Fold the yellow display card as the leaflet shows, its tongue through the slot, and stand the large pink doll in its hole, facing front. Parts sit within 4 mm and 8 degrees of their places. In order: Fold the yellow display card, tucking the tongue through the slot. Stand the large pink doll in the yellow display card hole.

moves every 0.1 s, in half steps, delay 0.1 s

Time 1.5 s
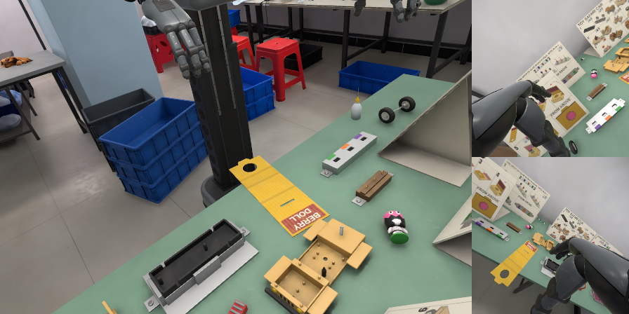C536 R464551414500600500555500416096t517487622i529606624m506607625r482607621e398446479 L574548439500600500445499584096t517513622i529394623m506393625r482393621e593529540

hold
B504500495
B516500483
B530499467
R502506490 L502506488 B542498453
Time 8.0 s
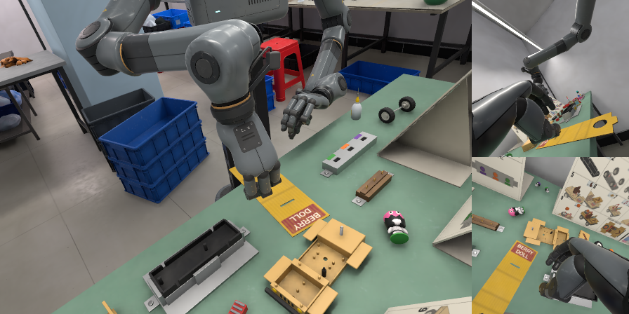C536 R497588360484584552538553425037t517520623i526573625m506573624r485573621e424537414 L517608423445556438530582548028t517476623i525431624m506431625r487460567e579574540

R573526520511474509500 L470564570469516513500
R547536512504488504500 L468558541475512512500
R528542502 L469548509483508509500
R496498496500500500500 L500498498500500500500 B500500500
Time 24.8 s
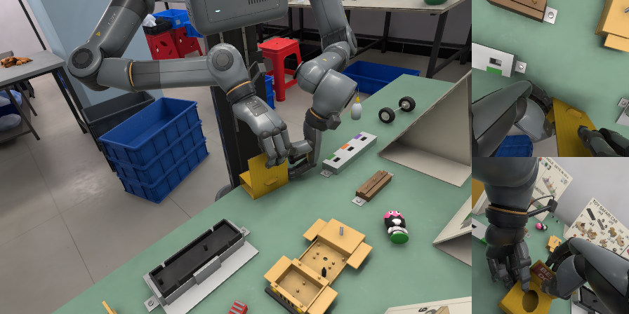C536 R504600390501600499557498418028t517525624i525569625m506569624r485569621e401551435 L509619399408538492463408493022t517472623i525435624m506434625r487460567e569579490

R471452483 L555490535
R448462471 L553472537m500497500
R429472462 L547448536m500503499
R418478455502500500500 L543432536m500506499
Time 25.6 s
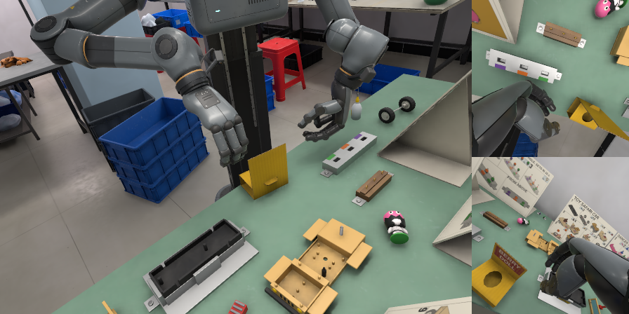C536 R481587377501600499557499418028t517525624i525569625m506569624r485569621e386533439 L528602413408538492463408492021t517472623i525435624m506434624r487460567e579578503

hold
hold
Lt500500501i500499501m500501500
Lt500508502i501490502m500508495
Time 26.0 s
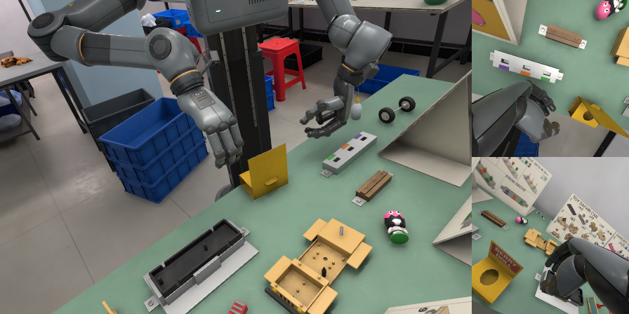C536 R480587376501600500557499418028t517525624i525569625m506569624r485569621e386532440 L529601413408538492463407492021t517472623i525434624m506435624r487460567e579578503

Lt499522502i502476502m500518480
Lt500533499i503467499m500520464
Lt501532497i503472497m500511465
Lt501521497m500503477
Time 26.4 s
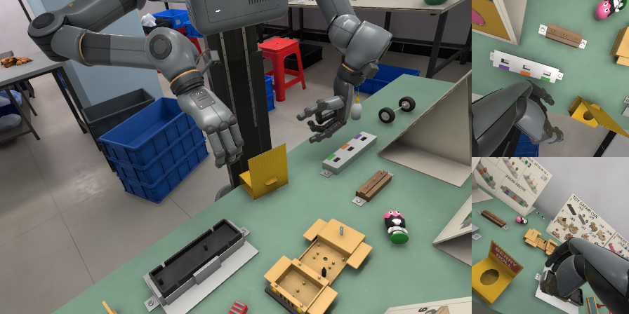C536 R480587376501600500557499418028t517525624i525569625m506569624r485569621e386532440 L529601413408538492463407492044t516492625i527411627m506453603r487460567e579578503

Lm500501489
Lm500501494
Lm500500495
hold
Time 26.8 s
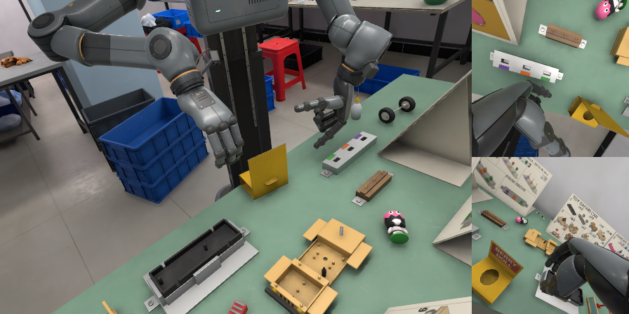C536 R480587376501600500557499418028t517525624i525569625m506569624r485569621e386532440 L529601413408538492463407492070t517513622i529395624m506457577r487460567e579578503

Lt500495502i500503501
L517486471495500484500t500487502i499511501
L542470429489498459500t500482502i499515501
L554462406487496447500i499512500
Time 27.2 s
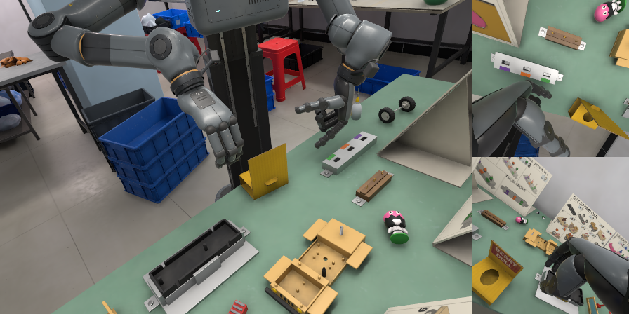C536 R480587376501600499557499418028t517525624i525569625m506569624r485569621e386532439 L532599409412546491454411495058t517504624i528403625m506456575r487460567e582575496

L555460400485494442500t500491500i499511500
L555460402485494442500t499500500i500502500
L554460404485494442500t500494500i500508500m500500499r500500499e512438409
L550468408485494444500t500498500i500503500m500499500r500499500
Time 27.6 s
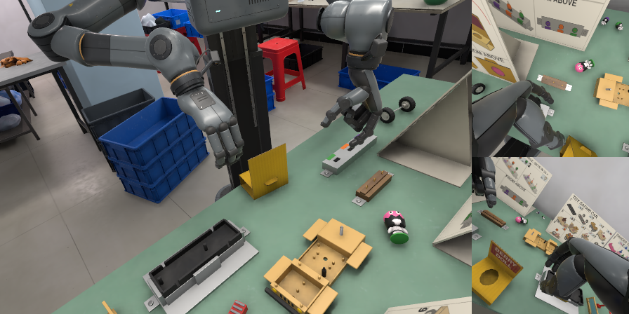C536 R480587376501600500557499418028t517525624i525569625m506569624r485569621e386532440 L543593389435574483425434500042t517494624i527415625m506456575r487460567e585567480

L548482412485496446500i500504500m500500501r500500501
L539506425488496453500t500499500m500500501r500500501
L529530444489496463500
L519542464490498473500
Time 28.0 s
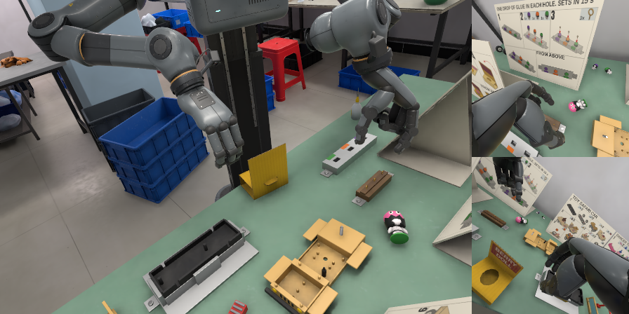C536 R480587376501600500557499418028t517525624i525569625m506569624r485569621e386532440 L555590370469591474405468503037t517491624i527418625m506456575r487460567e583556464

L514546477494498481500t500499500
L510548483495498486500t500502500
L507550485495498488500t500495499i500508499m500500498r500500498e487502493
L505548486495500488500t500499500i500501500m500500499r500500499
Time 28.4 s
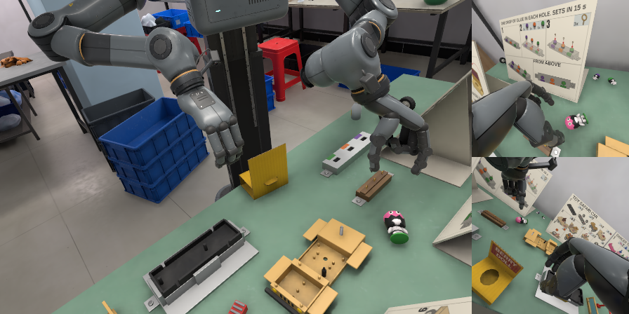C536 R480587376501600500557499418028t517525624i525569625m506569624r485569621e386532440 L559599363484594469401484502036t517490624i527419625m506456575r487460567e579555461

L507546487497500488500i500498500
L507532491497498490500t499501500m500500501r500500501
hold
L500502500
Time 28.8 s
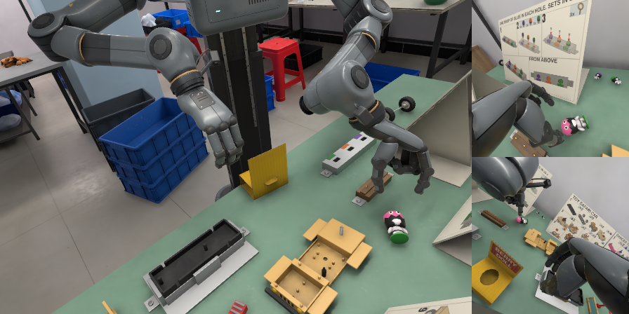C536 R480587376501600500557499418028t517525624i525569625m506569624r485569621e386532439 L561609360493594467400493502035t517489624i527419625m506456574r487460566e576556459

L500500502
hold
L499518494
L497542484
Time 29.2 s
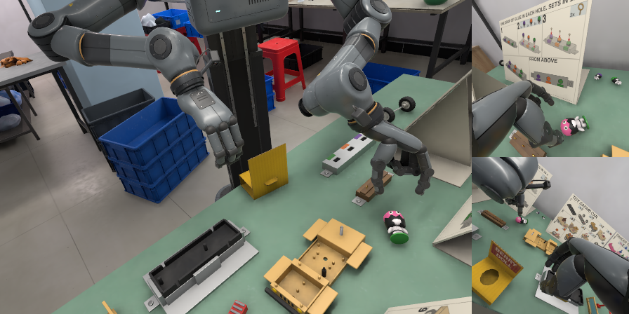C536 R480587376501600500557499418028t517525624i525569625m506569624r485569621e386532440 L561609360494594466400494502035t517489624i527419625m506456575r487460567e575556459

L496548480
L495542484
L497538488
L497534490
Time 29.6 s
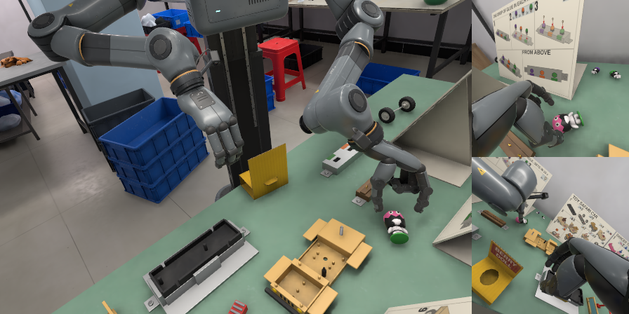C536 R480587376501600500557499418028t517525624i525569625m506569624r485569621e386532440 L560619356494594466400494502035t516489624i527419625m506456575r487460567e569556457

L499522492
hold
L500500500
hold
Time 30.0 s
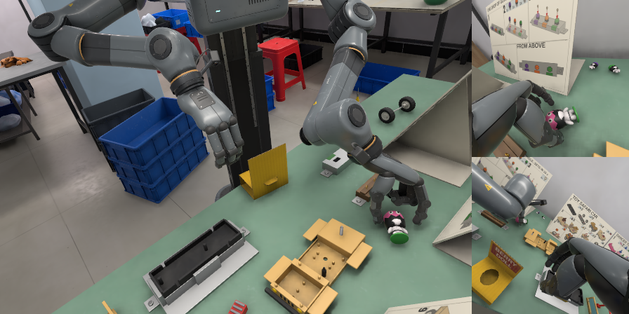C536 R480587376501600500557499418028t517525624i525569625m506569624r485569621e386532440 L560623355493594466400494502035t516489624i527419625m506456575r487460567e565556455

Lt500499500i500501500
Lt500495500i499505500
hold
Lt500496500i499505500
Lt500496500i499505500
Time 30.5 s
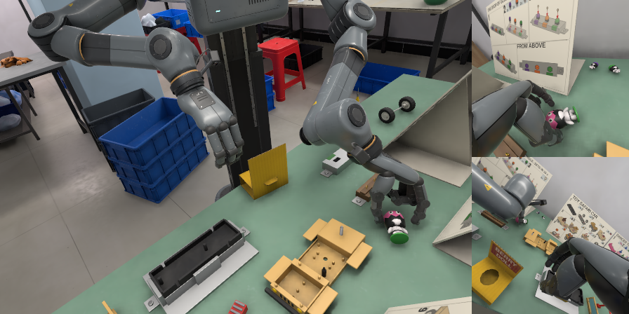C536 R480587376501600500557499418028t517525624i525569625m506569624r485569621e386532440 L560623355494594466400494502029t517485624i526423625m506456575r487460567e565556455

Li499505500
Lt500496500i499505500
Lt500496500i499505500
Lt500495500i499505500
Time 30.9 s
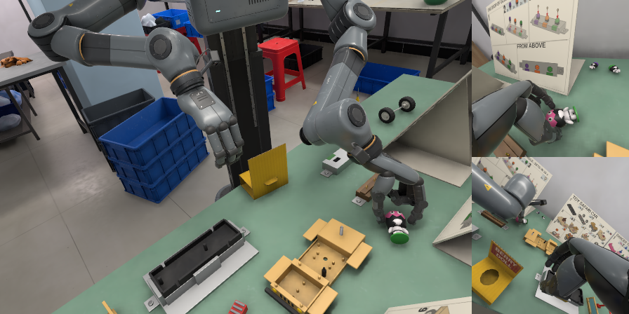C536 R480587376501600500557499418028t517525624i525569625m506569624r485569621e386532440 L560623355494594466400494502023t517481624i526429625m506456575r487460567e565556455

Lt500495500i499505500
Lt500499500i500502500
Lt501495499i500505499m500500499r500500499
Lt501491498i499509497m500500497r500500497
Lt501489498i499510497
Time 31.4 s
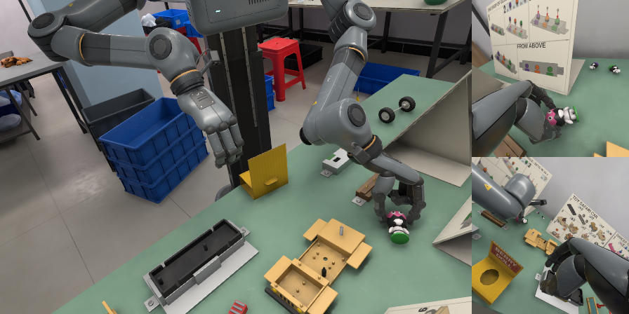C536 R480587376501600500557499418028t517525624i525569625m506569624r485569621e386532440 L560623355494594466400494502018t516478624i525433625m506456575r487460566e565556455

Lm500500497r500500497
Lt502488498i499511497m500500497r500500497
Lm500500497r500500497
Lm500500497r500500497
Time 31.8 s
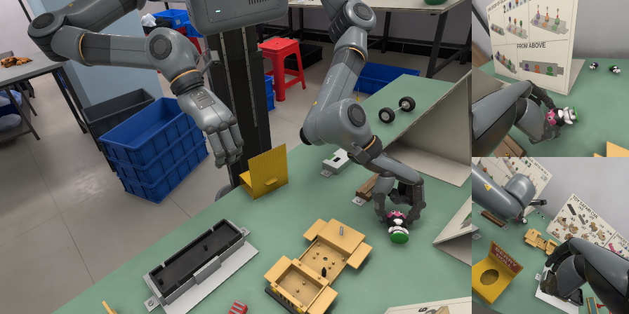C536 R480587376501600500557499418028t517525624i525569625m506569624r485569621e386532440 L560623355494594466400494502017t516478624i525433625m506456570r487460562e565556455

hold
Lm500500497r500499497
L500480500
L500452502m500500497r500499498e526488498
L487442517501510490500
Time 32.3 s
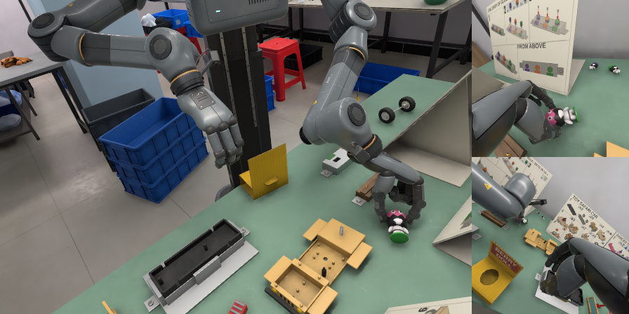C536 R480587376501600500557499418028t517525624i525569625m506569624r485569621e386532440 L560622355494594466400494502017t516477624i525433625m506456566r487459558e566556455

L471448538504524474500m500499498r500499499
L459466555505532464500
L451478562503538460500
L448488566506540458500e529504519
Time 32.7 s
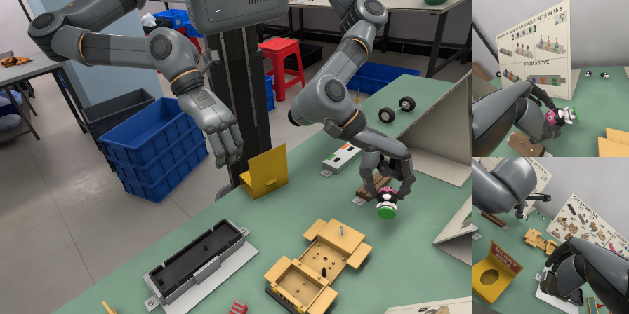C536 R480587376501600500557499418028t517525624i525569625m506569624r485569621e386532440 L555611362504595468402510517017t516477624i525433625m506455564r487458557e574556459

L448490566506540456500e525498510
L450492566506540456500e519498508
L450492566506540456500e516496505
L448490566504540456500e512490501
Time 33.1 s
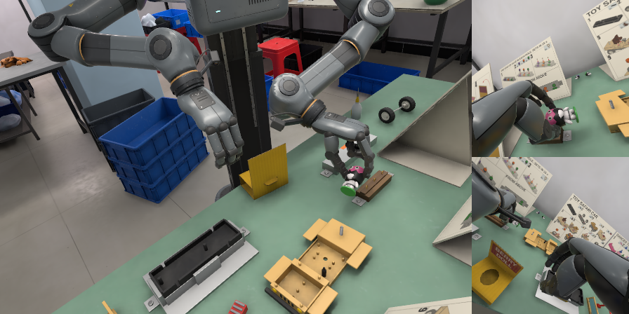C536 R480587376501600500557499418028t517525624i525569625m506569624r485569621e386532440 L544608376524591467420538546017t516477624i525433625m506455564r486458557e579557462

L448490566504542456500
L450492566506540458500
L452492566506540458500
L452490566506540456500e499482484
